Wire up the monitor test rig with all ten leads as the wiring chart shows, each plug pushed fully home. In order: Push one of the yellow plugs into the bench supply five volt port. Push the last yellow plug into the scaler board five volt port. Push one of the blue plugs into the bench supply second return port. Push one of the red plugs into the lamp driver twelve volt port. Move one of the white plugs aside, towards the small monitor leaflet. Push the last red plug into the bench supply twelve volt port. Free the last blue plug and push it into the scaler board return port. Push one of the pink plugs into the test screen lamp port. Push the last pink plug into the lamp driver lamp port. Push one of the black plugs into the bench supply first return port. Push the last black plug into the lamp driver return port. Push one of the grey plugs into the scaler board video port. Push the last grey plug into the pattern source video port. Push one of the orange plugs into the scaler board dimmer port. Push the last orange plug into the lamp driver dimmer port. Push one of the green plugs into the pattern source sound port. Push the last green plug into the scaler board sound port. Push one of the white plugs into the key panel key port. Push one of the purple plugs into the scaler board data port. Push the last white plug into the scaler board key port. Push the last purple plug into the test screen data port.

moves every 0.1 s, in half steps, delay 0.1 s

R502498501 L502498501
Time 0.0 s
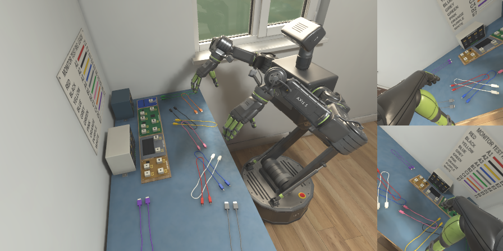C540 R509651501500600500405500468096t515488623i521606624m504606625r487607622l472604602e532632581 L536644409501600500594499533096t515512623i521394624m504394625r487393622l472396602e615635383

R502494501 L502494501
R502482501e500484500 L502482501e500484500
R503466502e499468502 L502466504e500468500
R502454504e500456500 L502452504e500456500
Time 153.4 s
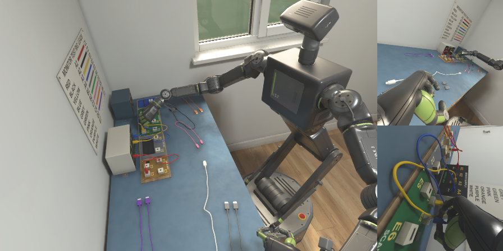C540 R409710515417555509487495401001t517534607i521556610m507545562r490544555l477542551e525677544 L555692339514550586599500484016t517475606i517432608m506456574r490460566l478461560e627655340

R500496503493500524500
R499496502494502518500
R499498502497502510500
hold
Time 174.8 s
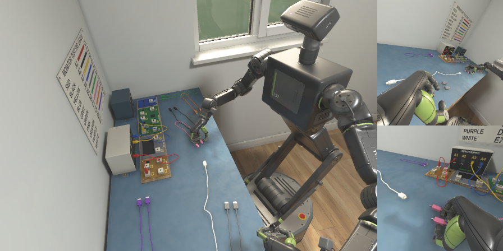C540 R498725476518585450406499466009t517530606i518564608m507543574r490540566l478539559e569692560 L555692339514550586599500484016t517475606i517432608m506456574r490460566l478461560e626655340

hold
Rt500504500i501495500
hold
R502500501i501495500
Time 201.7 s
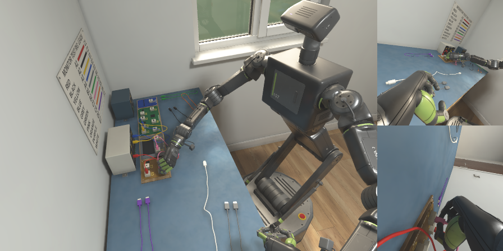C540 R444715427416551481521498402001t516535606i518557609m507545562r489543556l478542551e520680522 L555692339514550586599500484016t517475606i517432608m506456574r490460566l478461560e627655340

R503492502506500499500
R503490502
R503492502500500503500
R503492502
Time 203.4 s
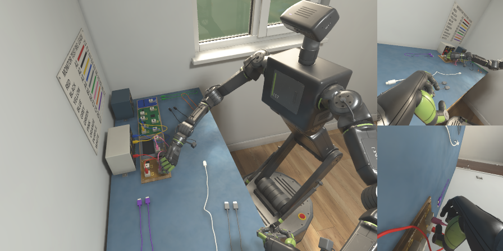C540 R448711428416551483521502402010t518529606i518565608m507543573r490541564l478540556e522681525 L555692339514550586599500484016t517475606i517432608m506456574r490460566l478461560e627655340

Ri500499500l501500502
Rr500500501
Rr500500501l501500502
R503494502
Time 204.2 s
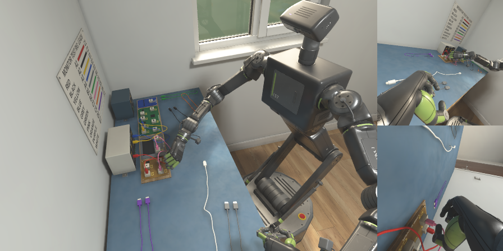C540 R454706430416552483520502402009t518530606i518564608m507543574r490540566l479539559e523682527 L555692339514550586599500484016t517475606i517432608m506456574r490460566l478461560e627655340

R592438519484502457500
R596452517480504442500
R592470516477506435500
R586482514479508433500
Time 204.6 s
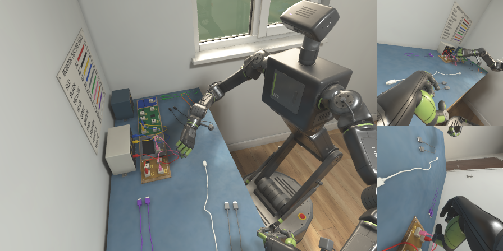C540 R474695433434572478517485402009t518530606i518564608m507543574r490540566l479539559e524681535 L555692339514550586599500484016t517475606i517432608m506456574r490460566l478461560e627655340

R580490512483510431500
R575492509484510432500
R572494509486510434500
R571496511487510432500
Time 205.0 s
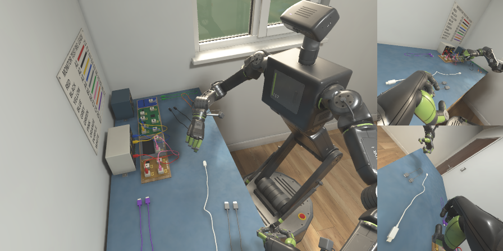C540 R493693434473591469498468405009t518530606i518564608m507543574r490540566l479539559e528683539 L555692339514550586599500484016t517475606i517432608m506456574r490460566l478461560e627655340

R571496511490510431500
R572498509491510433500
R572498509494508432500
R575500509496508433500
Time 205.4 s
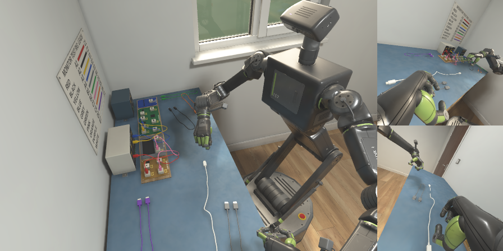C540 R510692436517591462474467409009t518530606i518564608m507543574r490540566l479539559e532686541 L555692339514550586599500484016t517475606i517432608m506456574r490460566l478461560e627655340

R582500509499508433500
R588500511499506433500
R598500511502504435500
R605502511502504442500
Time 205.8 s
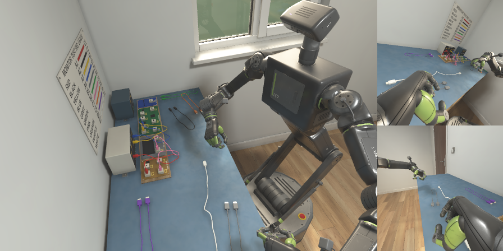C540 R529692437556571458456483412009t518530606i518564608m507543574r490540566l479539559e540690544 L555692339514550586599500484016t517475606i517432608m506456574r490460566l478461560e627655340

R598500511502502460500
R579496509502500477500
R544496507500500490500
R515498503
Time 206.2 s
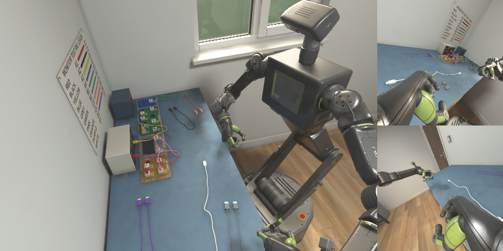C540 R550692438575551458451500413009t518530606i518564608m507543574r490540566l479539559e550694548 L555692339514550586599500484016t517475606i517432608m506456574r490460566l478461560e627655340

hold
hold
B500500499
B500499493
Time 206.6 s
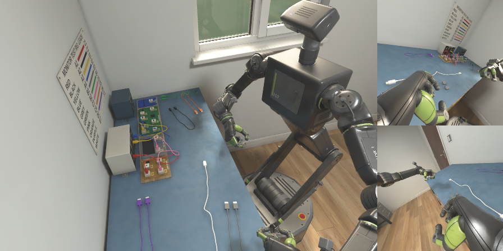C540 R551691439576550457451500413009t518530606i518564608m507543574r490540566l479539559e551694548 L555692339514550586599500484016t517475606i517432608m506456574r490460566l478461560e627655340

B500497481
B501494467
B501491455
B501489444
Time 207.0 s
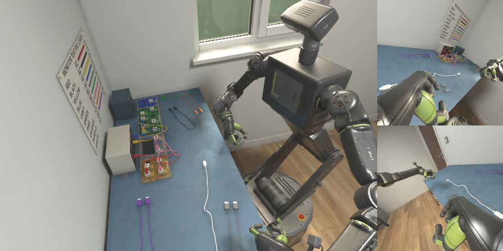C540 R550691443573550454447500415009t518530606i518564608m507543574r490540566l479539559e555694553 L548692343518550585598500479016t517475606i517432608m506456574r490460566l478461560e619655341

B501488435
B502487429
B501486425
B501486424
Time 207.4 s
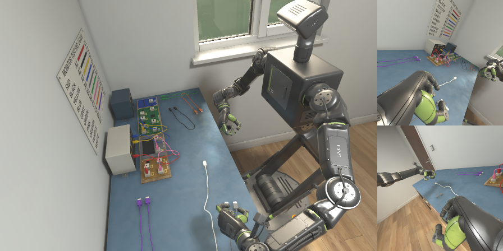C540 R543691460563550441432500427009t518530606i518564608m507543574r490540566l479539559e569694567 L523692363534550580592500461016t517475606i517432608m506456574r490460566l478461560e593655346

B501487426
B501488430
B501488437
B501490447
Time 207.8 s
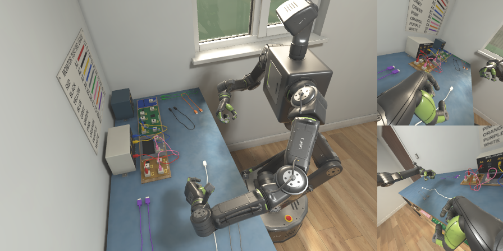C540 R540691481549550428417500444009t518530606i518564608m507543574r490540566l479539559e589694579 L499692390551550570581500441016t517475606i517432608m506456574r490460566l478461560e564655359

B501492458
B501495470
B501497484
B501499492
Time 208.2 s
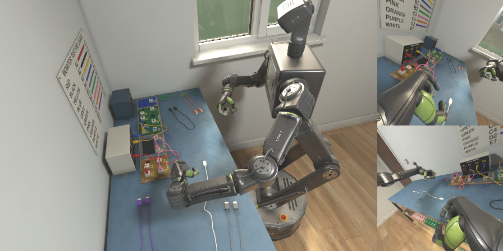C540 R541691494539550422411500455009t518530606i518564608m507543574r490540566l479539559e602694585 L487691410560550563573500431016t517475606i517432608m506456574r490460566l478461560e548655370

B501498488
B503497475
B505495461
B506493449
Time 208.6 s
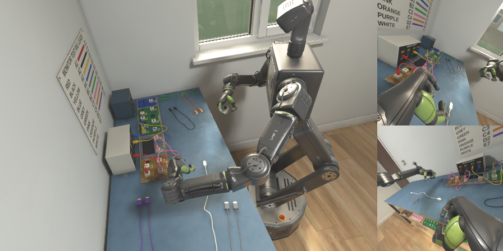C540 R541691497535550421409500459009t518530606i518564608m507543574r490540566l479539559e606694586 L484692415562550560570500428016t517475606i517432608m506456574r490460566l478461560e542655374

B507491439
B508491432
B509490427
B509489425
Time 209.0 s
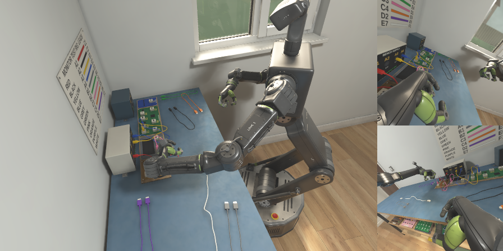C540 R542692514521550416403500476009t518530606i518564608m507543574r490540566l479539559e621694589 L471692443572550548556500417016t517475606i517432608m506456574r490460566l478461560e521655391

B509489425
B508490428
B507491434
B507492442
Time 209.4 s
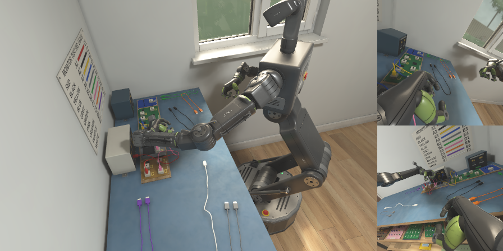C540 R547691533502550413400500498009t518530606i518564608m507543574r490540566l479539559e641694589 L463692480581550531536500407016t517475606i517432608m506456574r490460566l478461560e500655418

B506494452
B504495464
B503497477
hold
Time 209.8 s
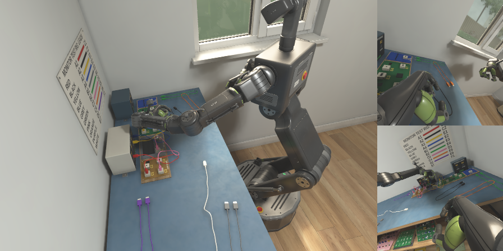C540 R553692545489550414401500513009t518530606i518564608m507543574r490540566l479539559e655694586 L462692505585550519522500402016t517475606i517432608m506456574r490460566l478461560e490655438

hold
hold
L505502513490496507500t500499500i500501500 B500500499
L508508530478490517500t500496499i500504499m500500499r500500499l500500499
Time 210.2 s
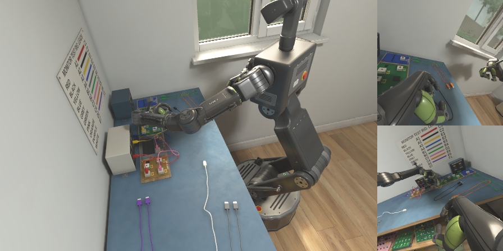C540 R554691546487550414401500515009t518530606i518564608m507543574r490540566l479539559e656694586 L462692507585550518521499402016t517475606i517432608m506456574r490460566l478461560e489655440

L510510541468482524500t500499500i500501500m499500500r500499500l501500500
L510512541461474531500t501496499i501504499m500500499r500500499l501500499
L509512539457468536500t500501500i500501500m500500501r500500501l500500501
L511510537459464537500t500497499i500504498m500500499r500500499l500500499
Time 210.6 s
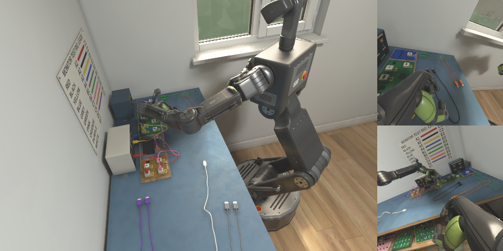C540 R554691546487550414401500515009t518530606i518564608m507543574r490540566l479539559e656694586 L463695515573566514533483407012t517472606i518434607m506457574r490460566l479461559e489651435

L511510537462460537500t500500501i500501500m500500501r500500501l500500501
L512510535466456537500t500497499i500504499m500500499r500500498l500500499
L513510534471454538500t500500501i500500501m500500501r500500501l500500501
L513510534476450537500i500499501
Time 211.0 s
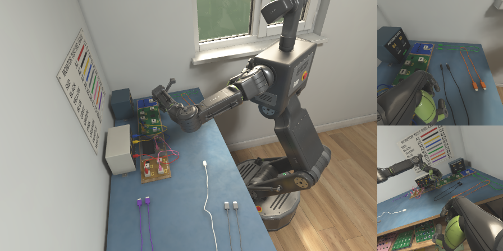C540 R554691546487550414401500515009t518530606i518564608m507543574r490540566l479539559e656694586 L464699522549587509563472428008t517470606i518437607m506457573r490460566l479461559e489645432

L510512534485446536500r500500501
L508514533490442535500
L510516531497440532500
L511516533504440530500
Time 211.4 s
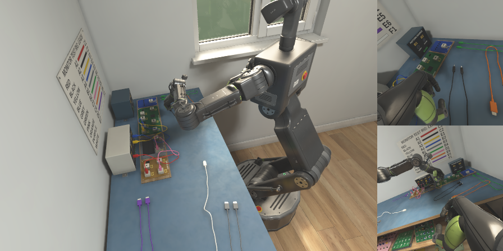C540 R554691546487550414401500515009t518530606i518564608m507543574r490540566l479539559e656694586 L465702530521597511591485462009t517470606i518436608m506457574r490460566l478461560e487647438

L510516534511440525500e495542565
L510518534519438521500
L508522533524440517500
L511526533530442514500
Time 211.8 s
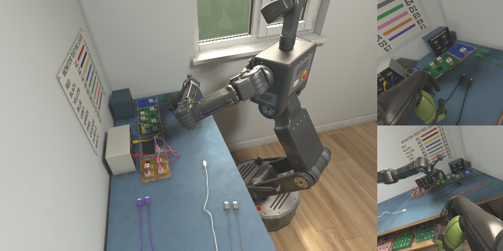C540 R554691546487550414401500515009t518530606i518564608m507543574r490540566l479539559e656694586 L466706538495597522600504505009t517470606i518436608m506457574r490460566l478461560e486657451

L509526536533446509500
L509528539533452506500
L509530539529462504500e520538551
L508528537523474502500e518528544
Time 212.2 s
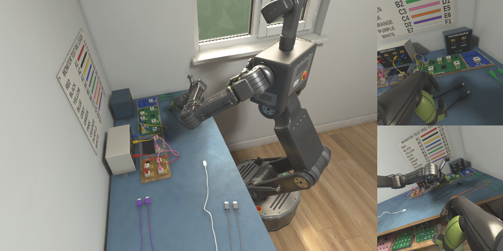C540 R554691546487550414401500515009t518530606i518564608m507543574r490540566l479539559e656694586 L467712546476589538589505544009t517470606i518436608m506457574r490460566l478461560e491669464

L504516522512486501500
hold
hold
hold
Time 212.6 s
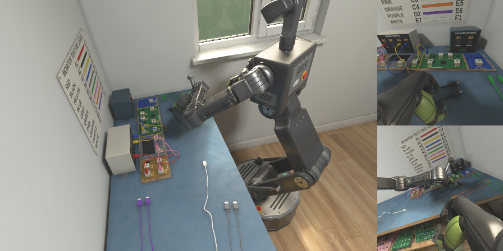C540 R554691546487550414401500515009t518530606i518564608m507543574r490540566l479539559e656694586 L468716552470585544583500556009t517470606i518436608m506457574r490460566l478461560e493673470

L490510507500498500500
L478524517500496500500
L480536518500494500500
L487540511500494500500
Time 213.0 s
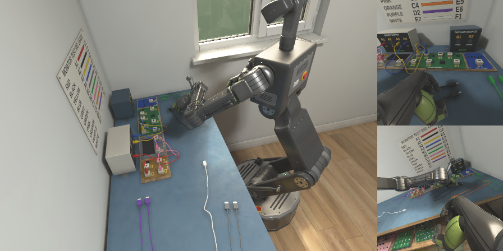C540 R554691546487550414401500515009t518530606i518564608m507543574r490540566l479539559e656694586 L465718553470585544582500557009t517470606i518436608m506457574r490460566l478461560e494673472

L493530507
L495518507
L494508508
L491502513
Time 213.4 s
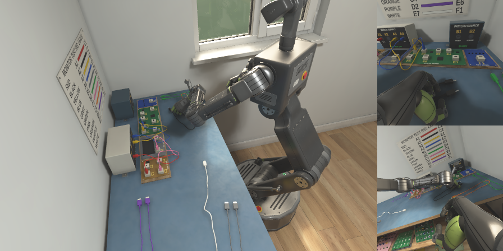C540 R554691546487550414401500515009t518530606i518564608m507543574r490540566l479539559e656694586 L463725556469585543581500559009t517470606i518436608m506457574r490460566l478461560e496676475

L488498516
L488498516
L490498515
L492498511
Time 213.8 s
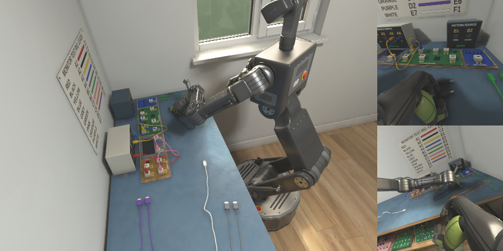C540 R554691546487550414401500515009t518530606i518564608m507543574r490540566l479539559e656694586 L460726559469585543581500559009t517470606i518436608m506457574r490460566l478461560e497676478

L497500505
L500502500
Li499500500
hold
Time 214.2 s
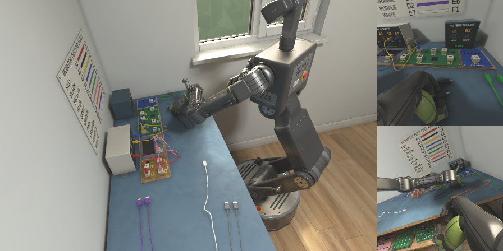C540 R554691546487550414401500515009t518530606i518564608m507543574r490540566l479539559e656694586 L459726561469585543581500559009t517470606i518436608m506457574r490460566l478461560e497676480

hold
hold
Lt500495500i501505500
hold
hold
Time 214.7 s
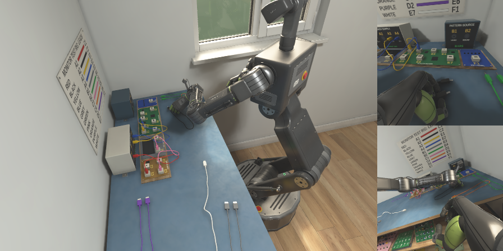C540 R554691546487550414401500515009t518530606i518564608m507543574r490540566l479539559e656694586 L459726561469585543581500559008t518470606i518437608m506457574r490460566l478461560e497676480

Li500505500
Li500505500
Lt500502500i500501500
Lt500495497i501506496m500500499r500500498l500500498
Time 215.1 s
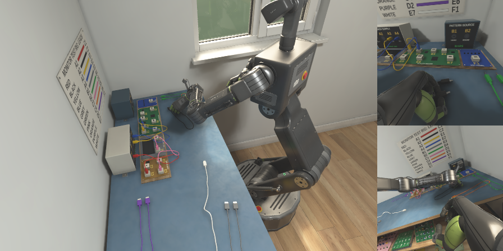C540 R554691546487550414401500515009t518530606i518564608m507543574r490540566l479539559e656694586 L459726561469585543581500559002t518466607i518442608m506457574r490460566l478461560e497676480

Lt501488494i502511493m500500497r500500497l501500497
Lt501485493i503514492r500500497
Lm500500497r500500497l501499497
Lm500500497r500500497
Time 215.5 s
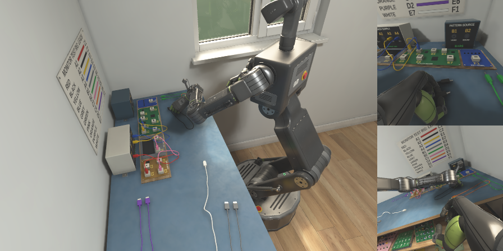C540 R554691546487550414401500515009t518530606i518564608m507543574r490540566l479539559e656694586 L459726561469585543581500559001t518466606i518443608m506457571r490460563l479461557e497676480

Lt501486492m500500497r500500497l500500498
Lm500500497r500500497l500500498
hold
Lm500500497r500499497l500499498
L502486497500498500500e493492500
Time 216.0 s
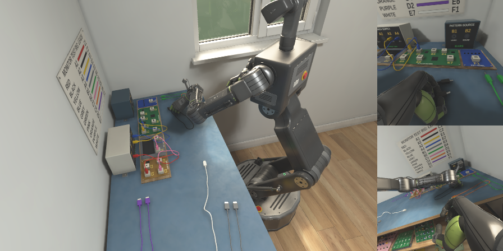C540 R554691546487550414401500515009t518530606i518564608m507543574r490540566l479539559e656694586 L459726561469585543581500559001t518466606i518443608m506457567r490460559l479460554e497676480

L502462497502498501500m500500497l500499498e488484499
L502436487505494503500t501488493i503513492m500499498r499499499e484480488
L505418465507488505500t501492496i502509495m500499498r499499499l500499499
L507428434510482507500t500493497i501508496m500499499l500499499
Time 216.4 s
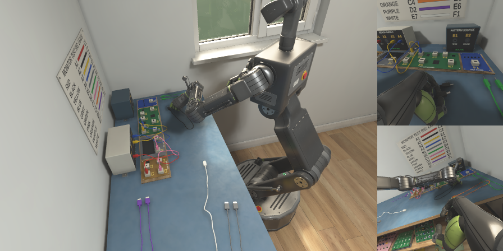C540 R554691546487550414401500515009t518530606i518564608m507543574r490540566l479539559e656694586 L459719560467584543579500561001t518466606i518443608m506456564r490459557l478459552e495673479

L509450408513476509500t501492496i502509495m500499499r500499499
L511474390515474510500t500490495i502510494r500498499
L511484385516472512500t501489494i503512493
L511490385519470511500t501487493i503513492e519512408
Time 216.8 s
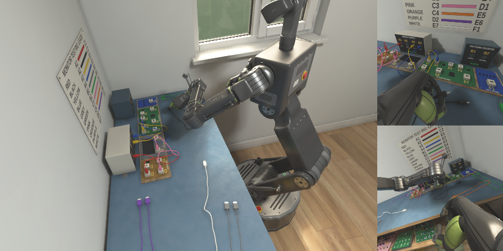C540 R554691546487550414401500515009t518530606i518564608m507543574r490540566l479539559e656694586 L461707539453576544567498574002t518466606i518443608m506455562r490457556l478458551e493673460

L512490383520470509500t501486492i503514491e534524407
L512490383521468508500e546530408
L511488385521468505500e554526411
L509488387520468502500e559518414
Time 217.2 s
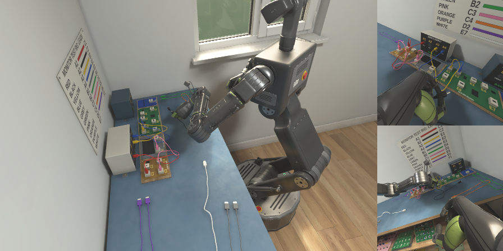C540 R554692546487550414401500515009t518530606i518564608m507543574r490540566l479539559e656694586 L462705517440568543551491585002t518466606i519443608m506455562r490457556l478458551e499677444

L509488387517468500500e562514416
L501486388515468496500e563510425
L484484391515468493500e562508436
L464484399513470489500e558516460
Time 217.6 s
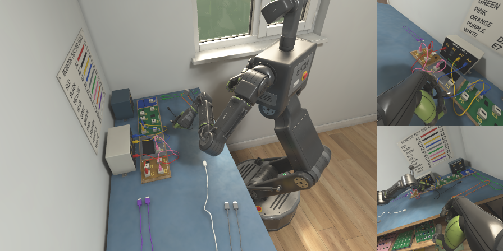C540 R554691546487550414401500515009t518530606i518564608m507543574r490540566l479539559e656694586 L463702492431562537530478593002t518466606i519443608m506455562r490457556l478458551e512679426

L442482410511470488500e545530492
L423480421508470486500e523536523
L413482433505472486500
L405486440504474488500
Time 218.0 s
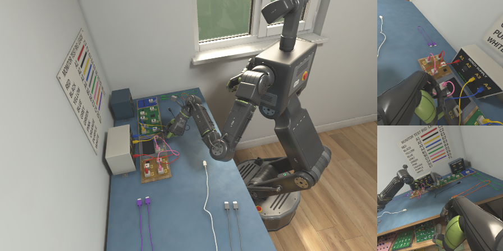C540 R554691546487550414401500515009t518530606i518564608m507543574r490540566l479539559e656694586 L449698470430567526504468595002t518466606i519443608m506455562r490457556l478458551e520685424

L400492444504474488500
L409512452504478491500e453482528
L422540464503482492500e465488525
L443556477501488496500
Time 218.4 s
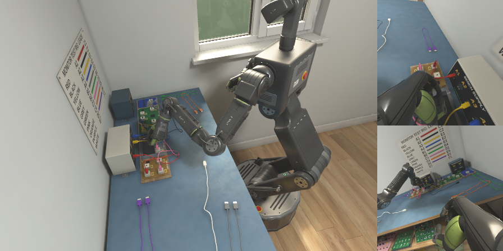C540 R554691546487550414401500515009t518530606i518564608m507543574r490540566l479539559e656694586 L430699459432571517487466593002t518466606i519443608m506455562r490457556l478458551e513682429

L461556489
L480540498500498500500
L493518503
Lt501487493i502513492
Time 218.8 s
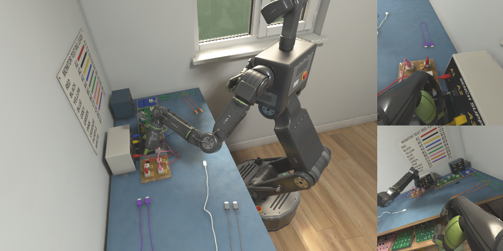C540 R554691546487550414401500515009t518530606i518564608m507543574r490540566l479539559e656694586 L421711455433573513480466592002t518466606i519443608m506455562r490457556l478458551e510683434

Lt501488494i502512493
Lt501490495i501510494
Lt501489494i500512493
Lt501487493i500513492
